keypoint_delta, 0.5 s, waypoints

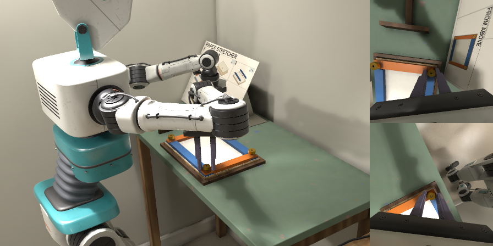R 21 722 1188, 0 100 0, -99 0 13, 33. L 58 721 1502, 0 100 0, 72 0 69, 28. Base. Camera 771, -3 43 90, 100 7 0

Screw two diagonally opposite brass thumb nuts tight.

R500500500485500502515500498 L500500499492499494507499508 B499500500
